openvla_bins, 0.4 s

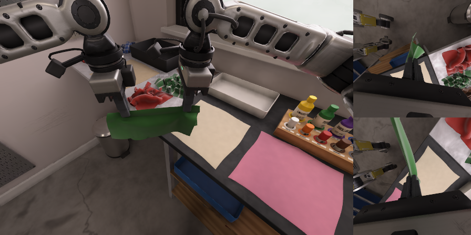R 27 -32 388, -8 71 70, -14 -70 70, 2. L -132 -17 369, 3 71 71, -14 -70 70, 2. Base. Head -8 45. Camera 437, 0 -71 -71

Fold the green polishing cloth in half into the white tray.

128 128 128 128 128 128 7 128 128 128 128 128 128 7 123 127 177 128 128
